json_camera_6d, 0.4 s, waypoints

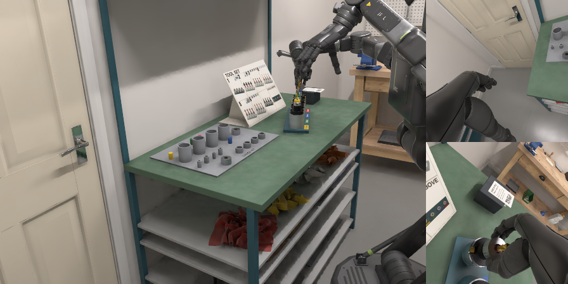R 463 -301 2091, -1 96 30, 59 -23 77, 35, tips 15 21 124, 24 70 126, 6 72 125, -10 41 57, -22 41 52. L 309 -204 1142, 5 93 36, 99 -10 11, 96, tips 15 12 123, 21 -106 124, 4 -106 125, -13 -107 122, -28 -104 102. Base. Camera 668, -5 -93 -37
{"right": {"position": [0.463, -0.301, 2.091], "rotation": [-0.807, -0.181, 0.562, 0.591, -0.233, 0.772], "gripper": 0.035, "thumb": [0.015, 0.021, 0.124], "index": [0.024, 0.070, 0.126], "middle": [0.006, 0.072, 0.125], "ring": [-0.010, 0.041, 0.057], "little": [-0.022, 0.041, 0.052]}, "left": {"position": [0.309, -0.204, 1.142], "rotation": [-0.136, -0.354, 0.925, 0.989, -0.097, 0.108], "gripper": 0.096, "thumb": [0.015, 0.012, 0.123], "index": [0.021, -0.106, 0.124], "middle": [0.004, -0.106, 0.125], "ring": [-0.013, -0.107, 0.122], "little": [-0.028, -0.104, 0.102]}, "base": [0.000, 0.000, 0.000]}

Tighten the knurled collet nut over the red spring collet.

{"right": {"position": [0.462, -0.300, 2.090], "rotation": [-0.022, -0.369, 0.929, 0.999, 0.037, 0.038], "gripper": 0.020, "thumb": [0.016, 0.033, 0.122], "index": [0.023, 0.062, 0.124], "middle": [0.006, 0.064, 0.123], "ring": [-0.010, 0.043, 0.056], "little": [-0.021, 0.041, 0.051]}, "left": {"position": [0.309, -0.204, 1.142], "rotation": [-0.136, -0.355, 0.925, 0.989, -0.097, 0.108], "gripper": 0.096, "thumb": [0.015, 0.012, 0.123], "index": [0.021, -0.106, 0.124], "middle": [0.004, -0.106, 0.125], "ring": [-0.013, -0.107, 0.122], "little": [-0.028, -0.104, 0.102]}, "base": [0.000, 0.000, 0.000]}
